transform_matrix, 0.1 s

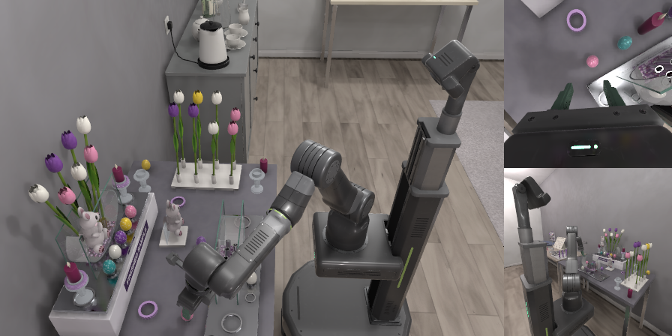R 530 432 141, 22 -13 -97, -44 -90 2, 58. Base. Camera 329 1035 1123, 5 -77 -64, -100 -6 -1
matrix: 0.872 -0.440 0.216 0.530 -0.421 -0.898 -0.128 0.432 0.250 0.021 -0.968 0.141; gripper: 0.058
base: 0.000 0.000 0.000

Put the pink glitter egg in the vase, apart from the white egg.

matrix: 0.852 -0.474 0.221 0.559 -0.457 -0.880 -0.128 0.404 0.255 0.008 -0.967 0.107
